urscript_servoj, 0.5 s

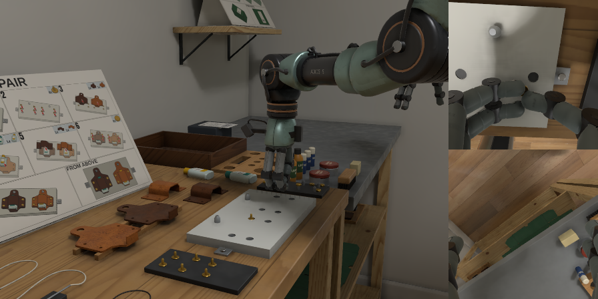R joints 25 0 83 0 -108 -90, 545 -238 179, 0 0 -100, 0 100 0, 126, tips 0 -75 146, 12 74 147, -12 74 147. L joints 13 1 74 1 -87 124, 487 243 38, 0 0 -100, 57 -82 -1, 0, tips 0 7 129, 12 -7 131, -12 -6 130. Torso joints 917. Base. Camera -247 785 326, 85 -48 -22, -49 -87 0
servoj([0.4347, -0.0023, 1.4427, -0.0042, -1.8765, -1.5712]) # right
rq_move(0) # right
set_thumb([0.000, -0.075, 0.146]) # right
set_index([0.012, 0.074, 0.147]) # right
set_middle([-0.012, 0.074, 0.147]) # right
servoj([0.2284, 0.0120, 1.2862, 0.0088, -1.5156, 2.1684]) # left
rq_move(255) # left
set_thumb([0.000, 0.007, 0.129]) # left
set_index([0.012, -0.007, 0.131]) # left
set_middle([-0.012, -0.006, 0.130]) # left
set_torso([0.917])
set_base([0.000, 0.000, 0.0000])

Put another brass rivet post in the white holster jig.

servoj([0.4351, -0.0014, 1.4419, -0.0024, -1.8765, -1.5711]) # right
servoj([0.2494, -0.0003, 1.2281, -0.0030, -1.4750, 2.1728]) # left
set_thumb([0.000, 0.006, 0.129]) # left
set_index([0.012, -0.005, 0.130]) # left
